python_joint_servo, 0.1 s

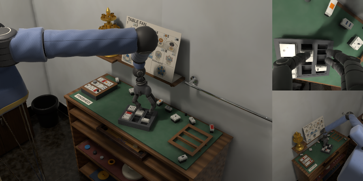R joints 90 40 -126 91 -58 -9 -149, 772 -385 84, 5 -15 -99, 33 -93 16, 48, tips 0 -34 175, 15 37 178, -15 37 178. Torso joints 917. Base. Camera -388 -1335 1238, 62 55 -56, 66 -75 -1
arm.servo_j([1.563, 0.706, -2.206, 1.584, -1.018, -0.155, -2.599])
arm.gripper.move(0.048)
arm.move_thumb(0.000, -0.034, 0.175)
arm.move_index(0.015, 0.037, 0.178)
arm.move_middle(-0.015, 0.037, 0.178)
torso.move(0.917)
base.move(0.000, 0.000, 0.000)

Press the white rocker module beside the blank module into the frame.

arm.servo_j([1.554, 0.688, -2.233, 1.564, -0.994, -0.159, -2.596])
arm.gripper.move(0.053)
arm.move_thumb(0.000, -0.039, 0.177)
torso.move(0.912)
